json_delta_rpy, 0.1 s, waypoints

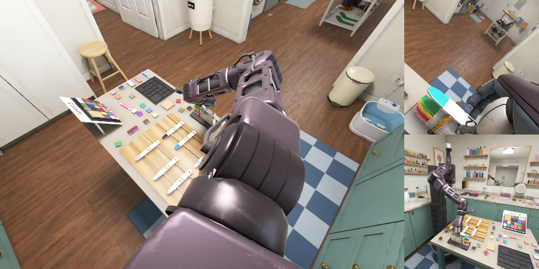R 320 -583 87, 5 -2 -100, -24 -97 1, 14, tips 13 26 104, 20 53 105, 6 52 105, -9 35 47, -18 35 43. Base. Head -64 56. Camera 82 -67 707, 24 -50 -83, -90 -44 0

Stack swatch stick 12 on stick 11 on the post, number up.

{"arm": {"position": {"x": -0.2, "y": 0.4, "z": -14.4}, "grip": 0.00, "thumb": {"thumb_x": 0.7, "thumb_y": 8.8, "thumb_z": -2.6}, "index": {"index_x": -0.9, "index_y": -2.9, "index_z": -0.7}, "middle": {"middle_x": -0.4, "middle_y": -3.3, "middle_z": -1.4}, "ring": {"ring_x": -0.2, "ring_y": -0.3, "ring_z": 0.4}, "little": {"little_x": 0.6, "little_y": -0.9, "little_z": 0.6}}, "base": {"forward": 0.0, "left": 0.2, "turn_left": 0.0}, "head": {"pan": 1.0, "tilt": -0.1}}
